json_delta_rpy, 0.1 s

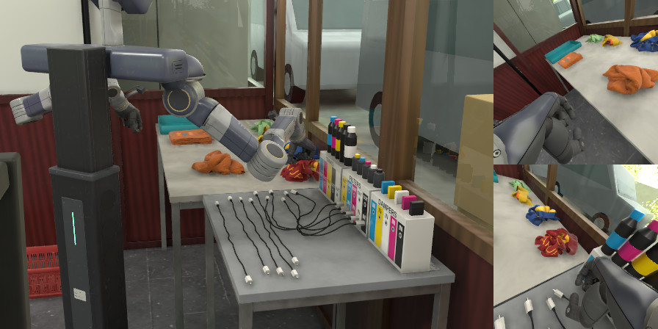R 562 -354 129, 9 26 -96, 96 -28 1, 7, tips 17 30 106, 19 60 106, 6 43 74, -10 40 65, -22 39 59. L 451 266 195, 11 -23 -97, -91 -42 0, 7, tips 18 -31 106, 18 -63 108, 7 -44 74, -10 -40 66, -21 -40 59. Base. Camera -1259 -1146 692, 84 46 -28, 48 -88 0

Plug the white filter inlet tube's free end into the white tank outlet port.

{"right": {"position": {"x": 2.3, "y": -7.8, "z": -20.3}, "rotation": {"roll": 1.1, "pitch": 0.1, "yaw": -0.9}, "grip": 0.00, "thumb": {"thumb_x": 0.8, "thumb_y": 9.0, "thumb_z": -3.6}, "index": {"index_x": 1.3, "index_y": -7.0, "index_z": -3.9}, "middle": {"middle_x": 0.0, "middle_y": -0.1, "middle_z": -1.8}, "ring": {"ring_x": 0.0, "ring_y": -0.3, "ring_z": -2.6}, "little": {"little_x": -1.0, "little_y": 1.0, "little_z": -2.5}}}
